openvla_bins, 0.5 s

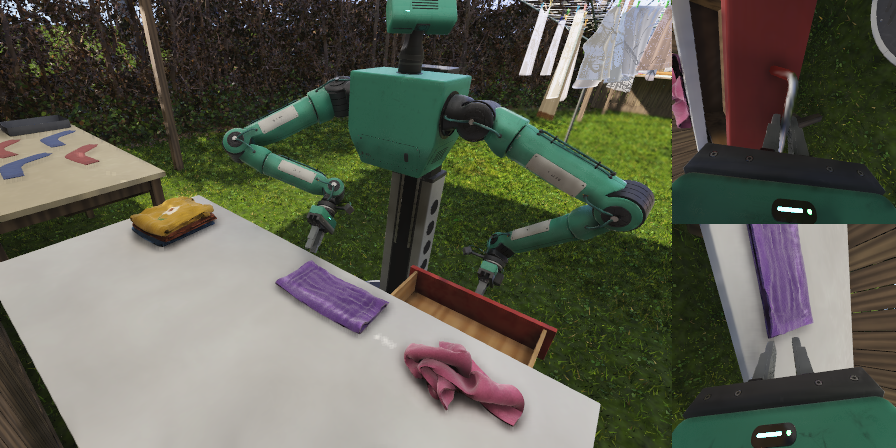R -77 73 1098, -34 88 -33, -38 -44 -81, 24. L 448 247 1115, -50 84 -20, 39 43 81, 12. Base. Camera 1461, 3 -87 -49

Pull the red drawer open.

128 128 128 128 128 128 56 134 124 135 128 128 128 0 128 128 128
